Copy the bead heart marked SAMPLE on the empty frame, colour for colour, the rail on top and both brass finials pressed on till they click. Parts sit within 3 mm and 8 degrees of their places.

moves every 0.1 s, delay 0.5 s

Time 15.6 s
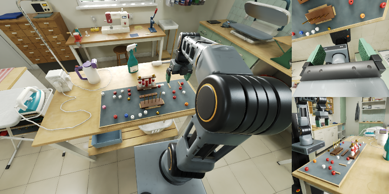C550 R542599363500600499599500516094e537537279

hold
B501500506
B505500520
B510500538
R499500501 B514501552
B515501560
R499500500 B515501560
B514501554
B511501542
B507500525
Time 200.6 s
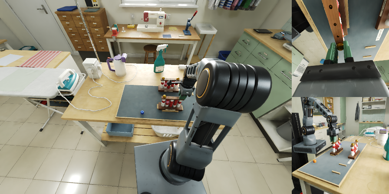C550 R559635363500600500506500600019e542540292

hold
hold
R500499500500500500532
hold
hold
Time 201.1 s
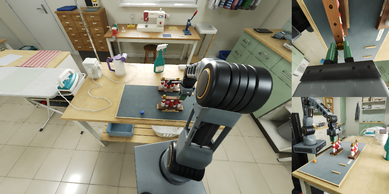C550 R559635362500600499506501600019e542540291

hold
hold
hold
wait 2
R500497500
R501481499
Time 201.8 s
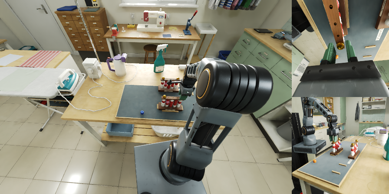C550 R559634362500600499506501600035e542540291

R503464497
R511459489
R520463482
R522477481
R518491484
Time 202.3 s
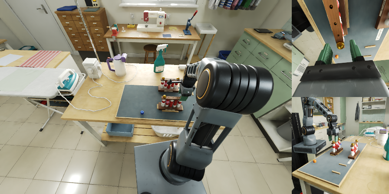C550 R559633362500600499506501600050e542540291

R511500490
R506503495
R502503498
R500502500
hold
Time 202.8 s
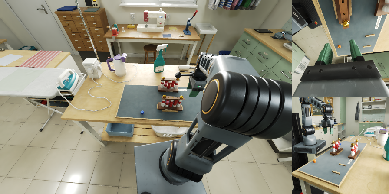C550 R567615355500600500506500600050e540537279

hold
hold
hold
hold
hold
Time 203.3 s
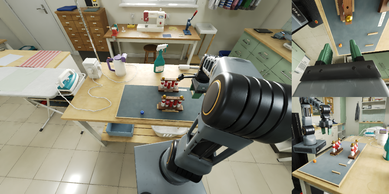C550 R569616353500600499506501600050e540537278

hold
hold
hold
hold
hold
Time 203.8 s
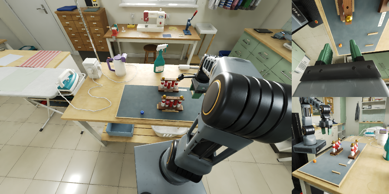C550 R569616353500600499506501600050e540537278

hold
hold
hold
hold
hold
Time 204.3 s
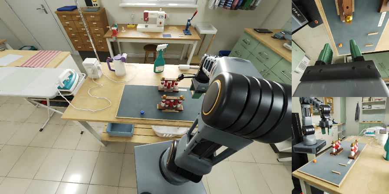C550 R569616353500600499506501600050e540537278

done
